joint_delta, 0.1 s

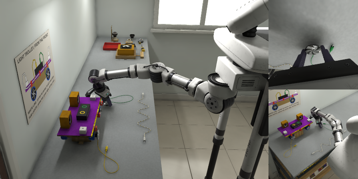R joints 54 95 -110 47 -89 94 -47, 762 -410 33, -29 -24 -93, 63 -78 0, 50. Torso joints 641. Base. Camera 724 983 868, -8 -88 -47, -100 8 2

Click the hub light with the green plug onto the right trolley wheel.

R631524551671536450580488 B500500500
